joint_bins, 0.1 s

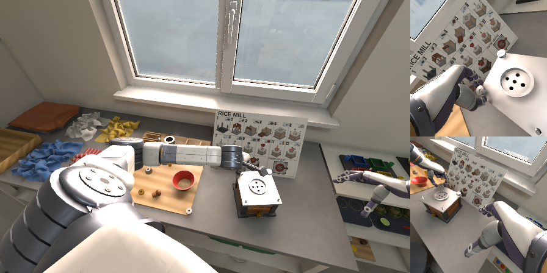R joints 54 21 -39 59 82 -78 -26, 632 -101 223, -34 26 -90, 61 79 0, 96, tips 15 -12 123, 21 106 124, 4 106 125, -13 107 122, -28 104 102. L joints 33 49 -56 109 19 -73 68, 530 241 131, 0 -1 -100, -98 -22 0, 30, tips 15 -24 124, 24 -69 125, 7 -69 125, -10 -40 66, -21 -39 59. Torso joints 888. Base. Camera 110 56 754, 53 49 -69, 68 -74 0

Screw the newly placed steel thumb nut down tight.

128 128 128 128 128 128 128 255 128 128 128 128 128 128 128 128 128 128 128 128 128 128 128 128 112 134 120 118 95 155 78 128 128 128 128 128 128 128 128 128 128 128 128 128 128 128 128 128 128 128
